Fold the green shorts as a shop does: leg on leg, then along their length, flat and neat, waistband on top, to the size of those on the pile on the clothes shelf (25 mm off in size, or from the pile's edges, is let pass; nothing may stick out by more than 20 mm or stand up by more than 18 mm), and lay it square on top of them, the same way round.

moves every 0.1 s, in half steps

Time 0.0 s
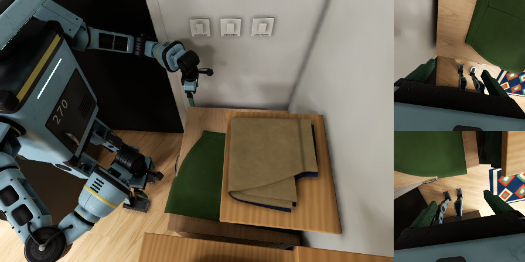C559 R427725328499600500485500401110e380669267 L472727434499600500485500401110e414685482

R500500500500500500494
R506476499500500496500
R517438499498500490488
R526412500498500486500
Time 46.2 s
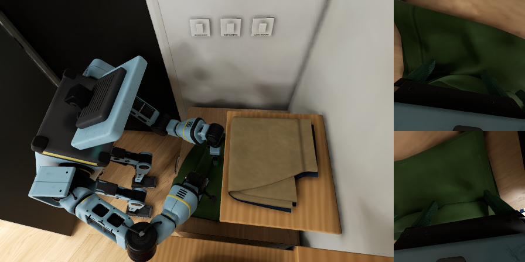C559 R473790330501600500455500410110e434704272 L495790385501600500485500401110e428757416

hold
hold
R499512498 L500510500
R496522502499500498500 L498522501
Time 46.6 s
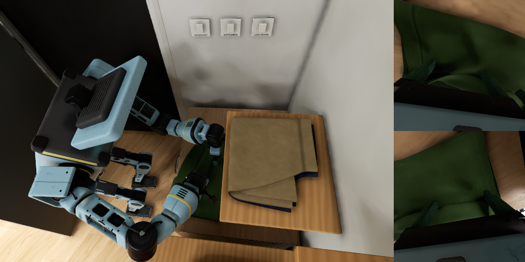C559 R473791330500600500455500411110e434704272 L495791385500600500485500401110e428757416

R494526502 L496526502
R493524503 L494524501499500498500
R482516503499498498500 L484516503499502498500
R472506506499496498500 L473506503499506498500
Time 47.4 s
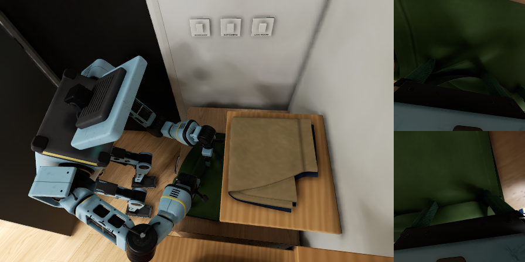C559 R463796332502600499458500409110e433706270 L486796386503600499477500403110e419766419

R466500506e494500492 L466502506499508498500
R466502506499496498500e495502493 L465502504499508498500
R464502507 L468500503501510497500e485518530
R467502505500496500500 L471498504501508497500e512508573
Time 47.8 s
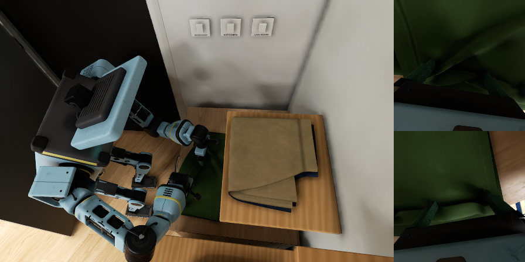C559 R456796333504600499461500408110e432706269 L479796387505600498470500405110e414770423

R479500502 L480502504500504500500e519500566
hold
hold
hold
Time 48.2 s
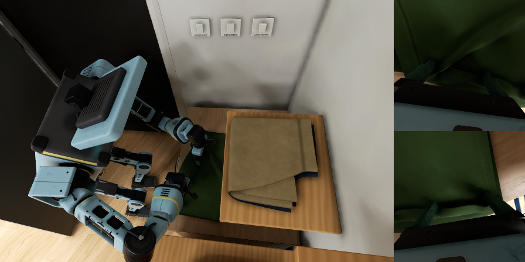C559 R453796333504600499462500408110e431706268 L476796388506600498469500405110e416771432

hold
hold
R488500503499498498500 L499494498507500497500e517490514
R476500504 L499488498515500496500e539476535
R469500504499496498500 L500488500519500494500e553464543
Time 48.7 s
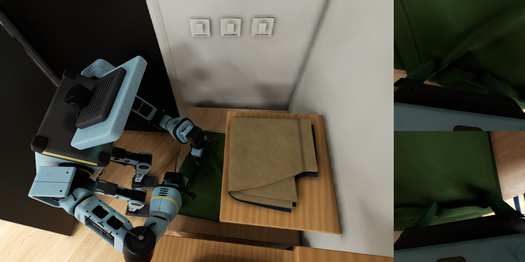C559 R451796334504600499463500407110e431706268 L476795387507600502468504405110e420768435

R469500504497496499500 L497490503517500495500e550462540
R472500506498496496500 L485494506510502493500e521482534
R474500505498494494500 L472498512501502491500e490508533
R474500505498494494500 L466500512496504491500
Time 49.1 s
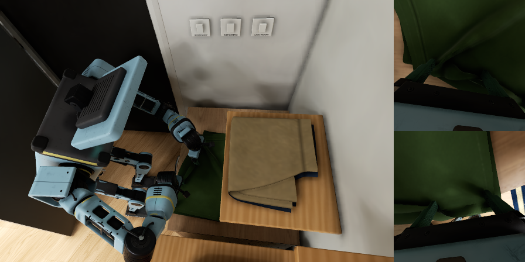C559 R444796335507600497466500406110e431706268 L473794389513598512469516406110e425764443

R474500505498494494500 L466498512495504489500
R476500504498494494500 L468498512495504489500
R476500504498494494500 L468500512496504491500
R473502503497494493500 L468500512496504491500
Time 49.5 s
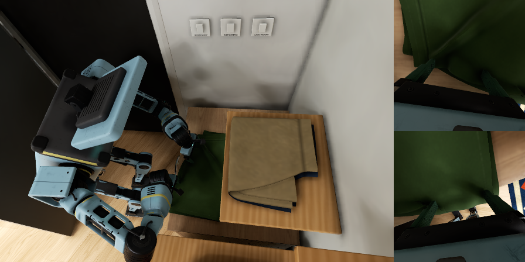C559 R439796336512599496470500405110e431707269 L466793392522597508467515407110e419768450

R473500503497496493500 L469500513495504489500
R476500504498496494500 L468500512495504489500
R476500506498494494500 L468498512496504491500
R476500504498494494500 L468498512496504491500
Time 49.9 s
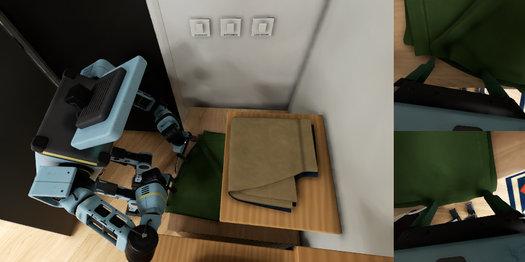C559 R433796336517598495474500403110e432709270 L459793394529595504465514407110e413771457

R477500503499496494500 L470498511496502491500
R486500502e504500509 L479500507498502494500
R496500502499498498500e505496507
hold
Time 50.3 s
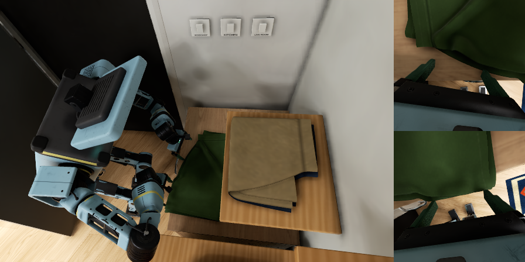C559 R430796337521598495476500403110e433709271 L454793396534594501464514408110e409772461

R500500500
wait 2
R500500500
R498500501
hold
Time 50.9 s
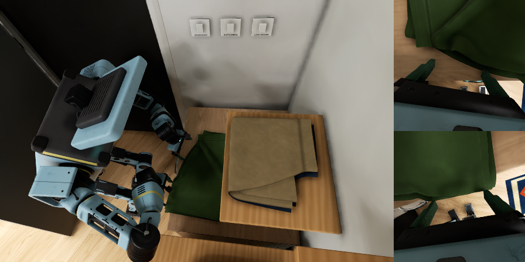C559 R430796337521598495476500403110e433710271 L454793396534594501464514408110e409772460

hold
hold
R504470500501500502492 L502478506499496503492e513492501
R508442499501500502484 L504456509497494503484e534478507
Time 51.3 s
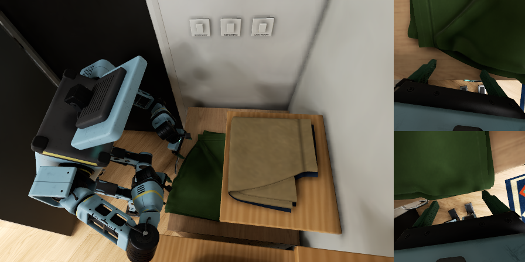C559 R431791337520598495476500403096e433708271 L455789396533595501466513407097e410772460

R517434499502500504500 L509448511496494506500e559454525
R527440497500500504491 L516450513494494507491e565444531
R540444496 L523454514494494507500e554448525
R546450496501500502492 L530458513496494506492e542456517
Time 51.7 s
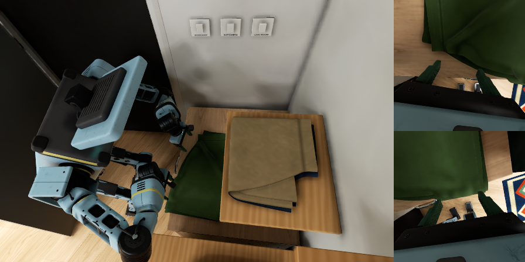C559 R437779336518598495476500403078e431697268 L459779399529596499469508405078e422762466

R552458495502500504500 L536462513496494506500e537458515
R559464494502500504492 L540466513494494507492e534458518
R563468495502500504500 L543472514494494507500e532456519
R562474493501500502491 L545476513496494506491e529456518
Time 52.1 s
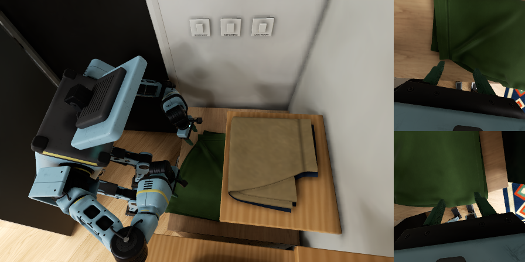C559 R448772336515599497477500403069e429691266 L466773402525597497473504404069e430752470

R564478492499500503500 L547478513496494506500e526456515
R500500500500500500500 L500500500500500500500
hold
hold
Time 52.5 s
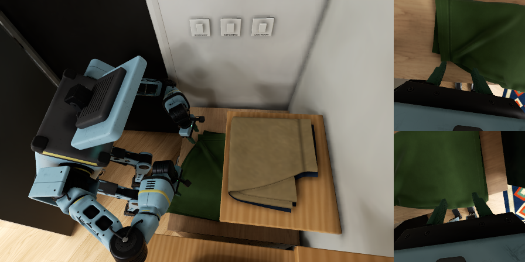C559 R452770335515599497477500403060e429690266 L469771402523597497474503403060e431750470

hold
hold
hold
B498497500
B495490500
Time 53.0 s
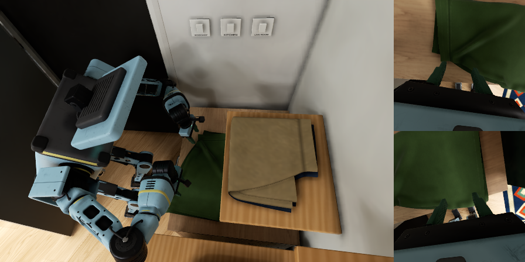C559 R452770335515599497477500403060e429690265 L469772402523597497474503403060e431750470

B491483500
B489480500
B490482500
B495490500
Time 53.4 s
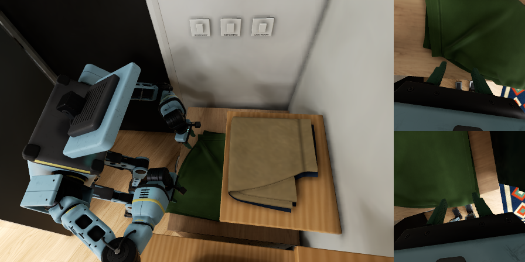C559 R447770327515599497476500403060e424690258 L464771394523597497474503403060e426750462

hold
hold
hold
hold
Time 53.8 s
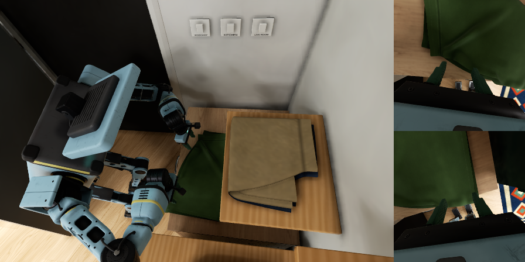C559 R447770327515599497477500403060e424690258 L464772394523597497474503403060e426750462

hold
hold
R514508498501514502506 L519510498501506502504e509486505
R526516495503530503512 L537518495501512502507e515472511
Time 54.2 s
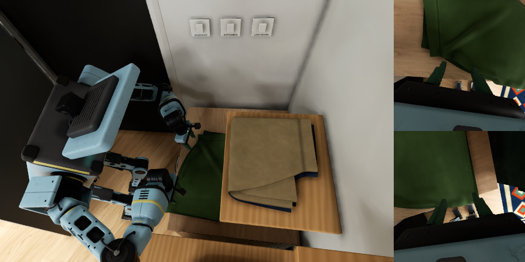C559 R447770327515599497475500403060e424690258 L464772394523597497474503404060e427749462

R533520495504534505500 L546520496499514503500e515476504
R533520497504534505506 L546520496499514503503
R533520497502534506500 L543520494499514503500
R533518495502534504506 L545520494499514503504
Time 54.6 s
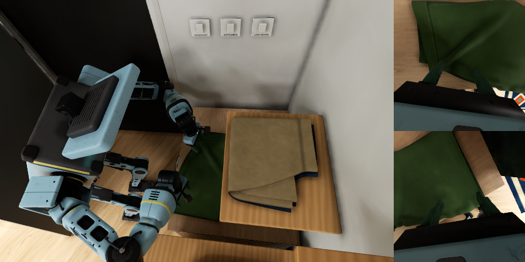C559 R454775326510599496451501413078e426694260 L474776393520598494464502407070e430745462

R531518496503534503500 L546520496499514503500
R533518495503534503506 L544520496501514502503
R533518497504534505500 L543520494501514502500
R532520497504534505505 L545520494499514503503
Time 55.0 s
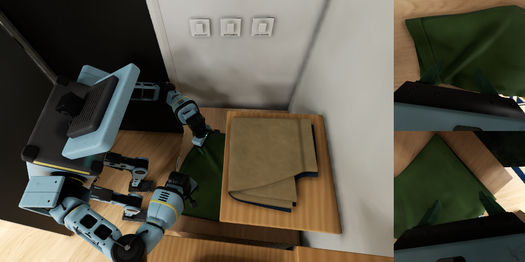C559 R462779325505600496428501431090e428698262 L485782392517598492453501412077e432744458

R531520496503534503500 L546520496499514503500
R531518496503532503500 L541518495501514502500
R519510498501520502500 L524512496
R506502499500506500500e502496504 L506504499500502500500
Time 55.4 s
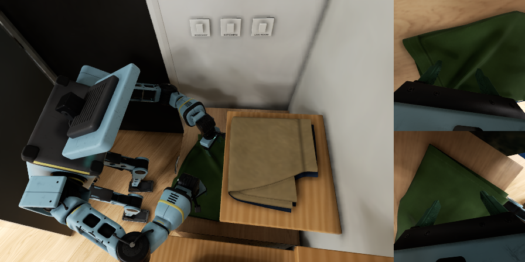C559 R468783324502600497415500448095e429701264 L493785391514599491445500417080e435742453

Re501492502
hold
L500502500
hold
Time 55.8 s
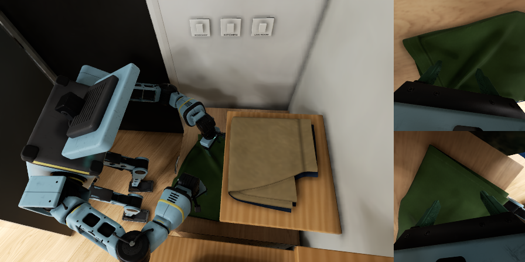C559 R468783324502600497415500448095e429700264 L493785391514598490445500417080e435742454

Le493516490
Le486536478
L500500500e480542469
Le479540466
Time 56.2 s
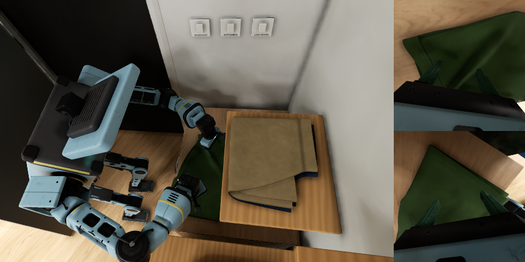C559 R468783324502600497415500448095e429700264 L493785391514598490445500417080e432748450

Le480538463
Le479538461
Le480534459
R500500500 Le479530457
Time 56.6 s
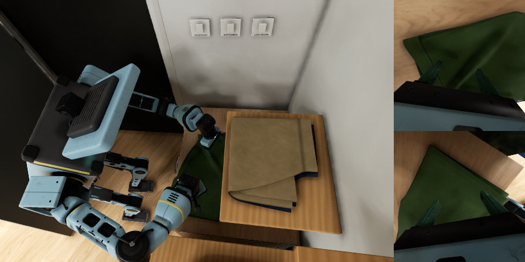C559 R468783324502600497415500448095e429700264 L493785391514598490445500417080e428756441

L500502500e480524459
Le488514472
hold
hold
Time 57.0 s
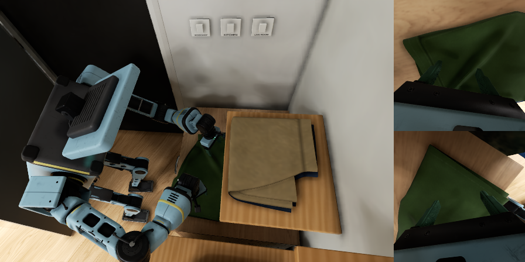C559 R468783324502600497415500448095e429700264 L493785391514598490445500417080e425760435

hold
R503504501501512502503 L500500511502514499500
R504506500503522501505 L501502522503526501500
R504508500502526499500 L500504526503530503500
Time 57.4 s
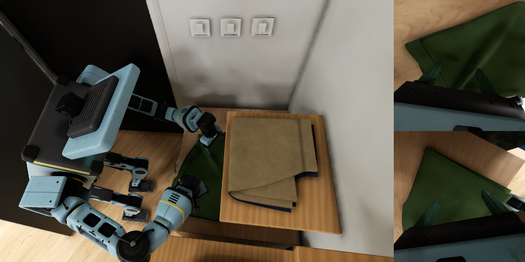C559 R468784324501600498409500457100e429701264 L493786394513599490435501424080e425759438

R506508499502526499500 L499502524503530503500
R504508500503526501500 L499502524503532501500
R504508500501526502504 L499502524503532501500
R504508500500526500500 L499504524503530501500
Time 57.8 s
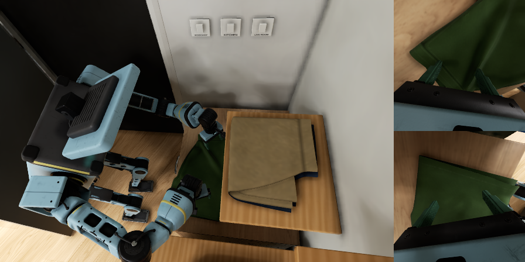C559 R470786324500600498403500476104e430703265 L493786399509599489419501442080e426757443

R504508500502526499500 L499504524503530503500
R504508498503526501500 L499504524503530503500
R506508498503526501504 L499502524503530501500
R504508500500526500500e502500504 L500502526503530501500
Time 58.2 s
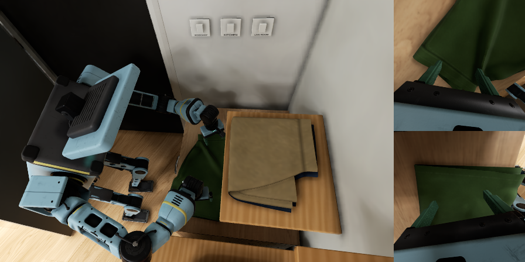C559 R471787324500600499400500496108e429705265 L493787404505599490407501462080e427755448

R504508500500526500500e502498504 L500502526503530501500
R504508500502524499500 L500502526503530503500
R504508500503524501500 L499504522503528503500
L501502513503518501500
